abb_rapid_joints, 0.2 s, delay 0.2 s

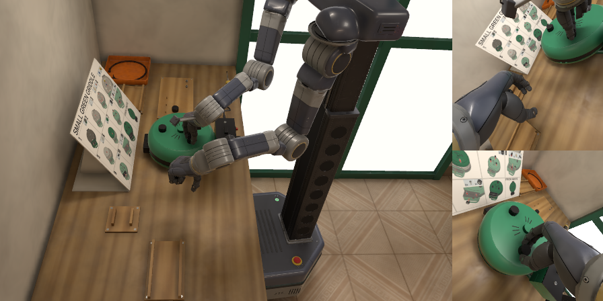R joints -55 35 9 57 -37 -111 117, 413 33 124, -1 0 -100, 24 -97 0, 21, tips 15 28 124, 24 63 125, 7 63 125, -10 42 56, -22 42 51. L joints 23 15 5 92 34 -93 -67, 455 279 163, 0 0 -100, -72 70 0, 41, tips 15 -19 125, 24 -74 125, 6 -75 125, -10 -40 66, -21 -39 59. Torso joints 742. Base. Camera 544 1090 1092, -17 -70 -69, -98 17 8
T_ROB_R: MoveAbsJ [-55.1,34.9,9.3,56.9,-37.5,-110.8,117.2], vmax, fine, tool0;
T_ROB_R: g_MoveTo 20.5;
T_ROB_R: Set_thumb [15.2,27.7,124.3];
T_ROB_R: Set_index [24.3,63.0,125.4];
T_ROB_R: Set_middle [6.7,63.4,125.3];
T_ROB_R: Set_ring [-10.0,41.9,56.2];
T_ROB_R: Set_little [-21.7,41.6,50.9];
T_ROB_L: MoveAbsJ [23.4,15.0,5.1,91.5,33.8,-92.9,-66.8], vmax, fine, tool0;
T_ROB_L: g_MoveTo 40.8;
T_ROB_L: Set_thumb [15.0,-18.8,124.5];
T_ROB_L: Set_index [23.8,-74.4,125.1];
T_ROB_L: Set_middle [6.5,-74.8,125.4];
T_ROB_L: Set_ring [-9.8,-40.3,66.0];
T_ROB_L: Set_little [-21.5,-38.9,59.4];
Set_torso [741.9];
Set_base [0.0,0.0,0.0];

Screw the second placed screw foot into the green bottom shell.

T_ROB_R: MoveAbsJ [-55.0,33.0,7.8,59.5,-37.7,-109.4,113.0], vmax, fine, tool0;
T_ROB_R: g_MoveTo 25.5;
T_ROB_R: Set_thumb [15.0,24.7,124.3];
T_ROB_R: Set_index [24.2,66.1,125.4];
T_ROB_R: Set_middle [6.5,66.4,125.4];
T_ROB_R: Set_ring [-9.9,41.2,56.2];
T_ROB_R: Set_little [-21.0,40.8,51.6];
T_ROB_L: g_MoveTo 41.1;
T_ROB_L: Set_thumb [15.1,-19.2,124.1];
T_ROB_L: Set_index [23.8,-74.6,125.2];
T_ROB_L: Set_middle [6.4,-74.4,126.2];
T_ROB_L: Set_ring [-9.9,-40.4,66.0];
T_ROB_L: Set_little [-21.2,-38.8,59.8];
